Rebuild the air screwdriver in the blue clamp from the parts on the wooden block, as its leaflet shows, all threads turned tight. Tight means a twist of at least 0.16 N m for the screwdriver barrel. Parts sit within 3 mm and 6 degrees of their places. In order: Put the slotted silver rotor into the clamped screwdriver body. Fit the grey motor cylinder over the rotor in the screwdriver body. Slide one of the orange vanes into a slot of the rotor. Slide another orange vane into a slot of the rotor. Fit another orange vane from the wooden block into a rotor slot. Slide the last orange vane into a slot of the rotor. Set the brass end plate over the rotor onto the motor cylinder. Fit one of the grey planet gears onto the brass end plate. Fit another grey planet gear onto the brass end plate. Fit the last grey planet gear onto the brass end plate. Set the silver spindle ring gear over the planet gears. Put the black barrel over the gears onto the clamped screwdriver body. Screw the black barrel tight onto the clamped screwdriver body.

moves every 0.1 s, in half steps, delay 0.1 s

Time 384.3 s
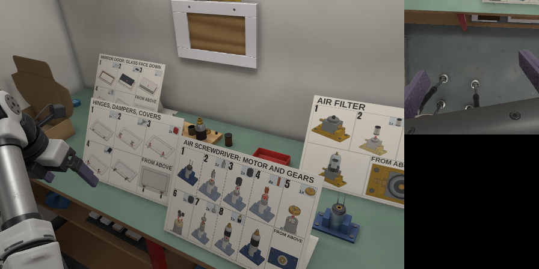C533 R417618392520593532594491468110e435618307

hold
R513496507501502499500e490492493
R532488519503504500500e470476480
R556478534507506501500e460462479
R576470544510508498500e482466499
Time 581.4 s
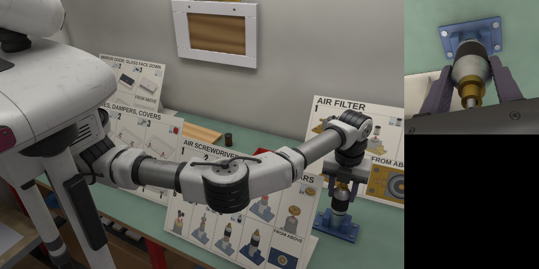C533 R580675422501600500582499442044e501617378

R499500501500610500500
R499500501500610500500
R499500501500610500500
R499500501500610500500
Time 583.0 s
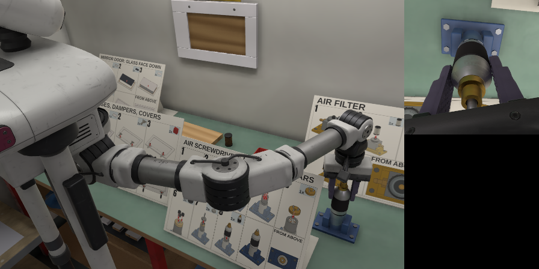C533 R580675421500600500403500526044e501616378

R499500501500500500506
hold
hold
hold
hold
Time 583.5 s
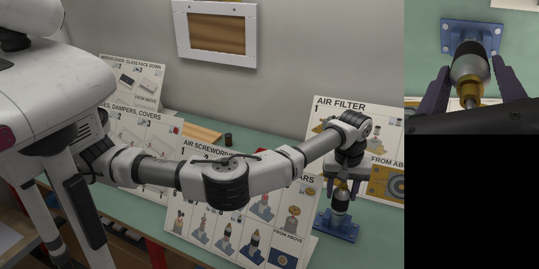C533 R580675422500600500403500526050e501616378

R501500499500496500500
R500500500500464500500
R500500500500424500500
R500500500500398500500
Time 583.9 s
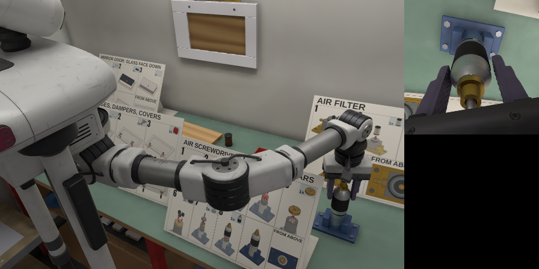C533 R580675422500600500400500509050e501616378

R500500500499392499500
R500500500499392499500
R500500500500392500500
R500500500500390500500
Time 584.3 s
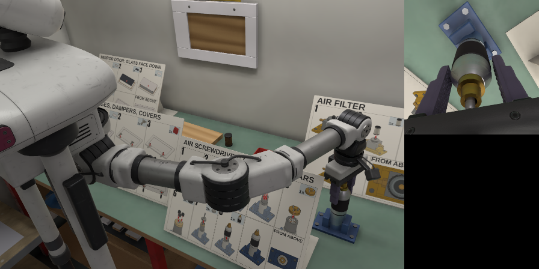C533 R580675422501600499422500437050e501616378

R500500500500390500500
R500500500500392500500
R500500500500392500500
R500500500500392500500
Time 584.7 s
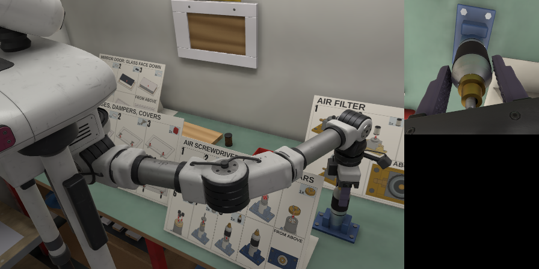C533 R580675422501600500490500400050e501617378

R500500500500392500500
R500500500500392500500
R500500500500390500500
R500500500500390500500
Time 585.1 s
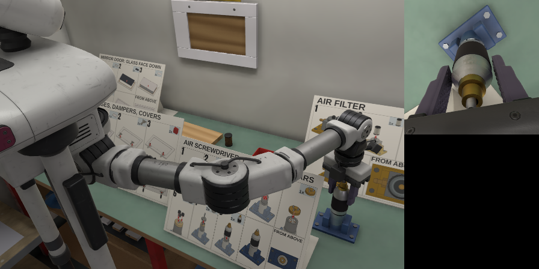C533 R580675422501600500563500423050e501617378

R501500501499392499500
R500500503499392499500
R499500501499392501500
R500500500499392501500
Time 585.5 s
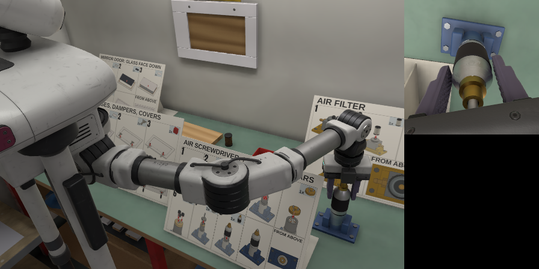C533 R580675422501600500600499490050e501617378

R500500500500392500500
R500500500500390500500
R500500497500390500500
R500500500500392500500
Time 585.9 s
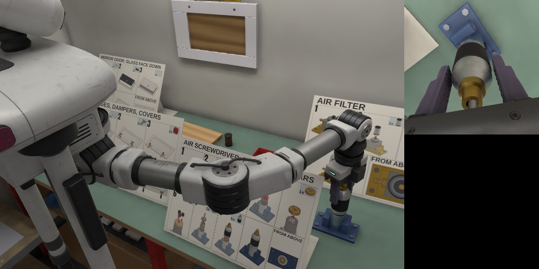C533 R580675422501600500577499564050e501617378

R500500500500392500500
R500500500500392500500
R500500500499394501500
R500500500499426501500
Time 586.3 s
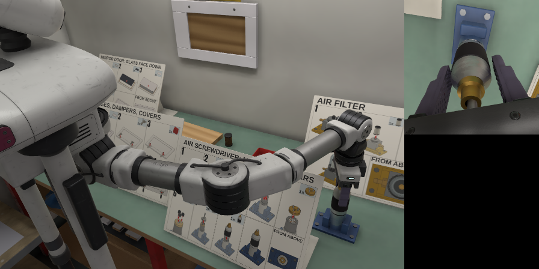C533 R580675422501600500510500599050e501618378

R500500500500468500500
hold
R501500499500500500484
hold
